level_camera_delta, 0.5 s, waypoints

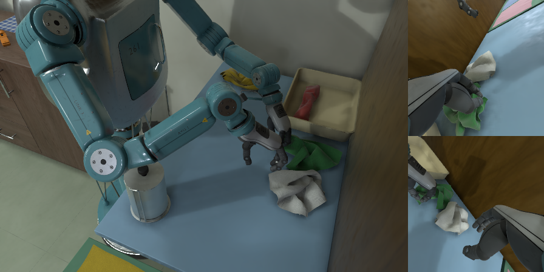R 146 610 531, 0 100 0, 99 0 -16, 47, tips 15 16 124, 21 78 125, 4 78 125. L 235 736 724, 2 100 -5, -51 5 86, 0, tips 17 -44 122, 21 -57 125, 4 -54 123. Base. Camera 1582, 0 70 72, 100 0 0

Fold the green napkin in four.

R500500500500500500501t500500500i500500500m500500500 L496473506498500499500t502482492i499516493m500504498 B500500500
